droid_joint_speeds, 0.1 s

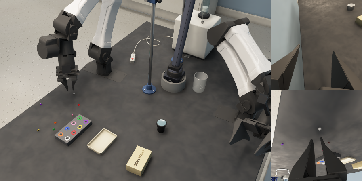R joints -12 -24 142 47 76 -48, 252 -329 39, 30 19 -93, -61 79 -4, 18. L joints -52 -59 173 23 34 118, 282 318 111, 89 -21 -41, -36 -87 -33, 75. Camera 846 270 732, -67 -35 -66, -47 88 1

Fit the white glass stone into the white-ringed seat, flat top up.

[0.00, 0.18, 0.00, 0.00, -0.04, -0.08, 0.76, 0.00, 0.00, 0.00, 0.00, 0.00, 0.00, 0.00]
